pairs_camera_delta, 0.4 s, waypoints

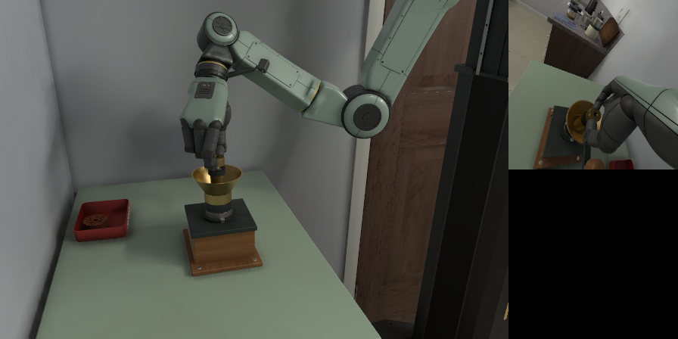R -77 -9 842, 0 92 38, -19 38 -91, 10, tips 23 35 128, 24 75 131, 8 53 77, -13 51 68. Camera 504, 0 -92 -38

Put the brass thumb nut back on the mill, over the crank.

position x=+0 y=+4 z=+3 rotation rx=+0.0 ry=+3.1 rz=+1.7 grip=-10 thumb thumb_x=+1 thumb_y=+9 thumb_z=-4 index index_x=+2 index_y=-12 index_z=-6 middle middle_x=+0 middle_y=+0 middle_z=+0 ring ring_x=+0 ring_y=+0 ring_z=+0
